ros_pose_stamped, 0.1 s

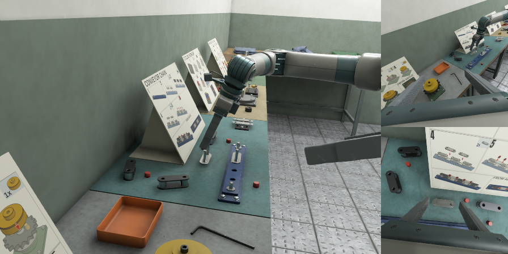R 646 -137 76, 34 -1 -94, -3 -100 0, 95. L 384 433 305, 77 -46 -44, -56 -82 -12, 128. Base. Camera 512 939 488, 17 -93 -32, -98 -19 6
right_pose: {position: {x: 0.6457, y: -0.1371, z: 0.0761}, orientation: {x: 0.985, y: -0.015, z: 0.174, w: 0.004}}
right_gripper: {position: 0.0948}
left_pose: {position: {x: 0.3838, y: 0.4333, z: 0.3047}, orientation: {x: 0.801, y: -0.282, z: 0.518, w: 0.105}}
left_gripper: {position: 0.1280}
base: {forward: 0.0000, left: 0.0000, turn_left: 0.000}

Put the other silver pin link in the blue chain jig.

right_pose: {position: {x: 0.6454, y: -0.1367, z: 0.0737}, orientation: {x: 0.984, y: -0.015, z: 0.175, w: 0.004}}
left_pose: {position: {x: 0.3839, y: 0.4334, z: 0.3046}, orientation: {x: 0.801, y: -0.282, z: 0.518, w: 0.104}}
base: {forward: 0.0002, left: -0.0002, turn_left: 0.000}
